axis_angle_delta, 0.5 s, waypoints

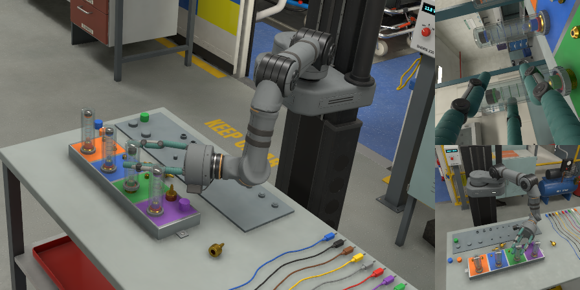R 660 194 125, 81 -58 -5, -33 -38 -86, 52. Base. Camera 1232 1496 990, -46 -74 -50, -87 48 9

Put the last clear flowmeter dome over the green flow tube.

position: 0.0 0.0 -0.4; rotation: 1.00 -0.01 0.06 0.1; gripper: 7.0
base: 0.0 0.0 0.0
